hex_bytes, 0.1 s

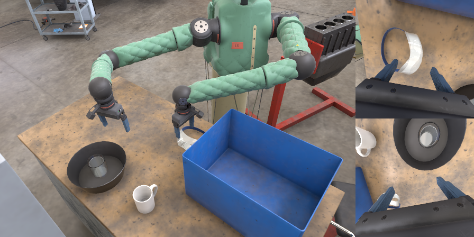R -324 798 848, 7 100 2, -91 6 41, 110. L -26 905 913, 0 100 0, -69 0 -72, 85. Camera 1035, -5 67 74, 100 7 0

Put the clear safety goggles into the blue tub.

80080080080080080000080880283C8008008003A3
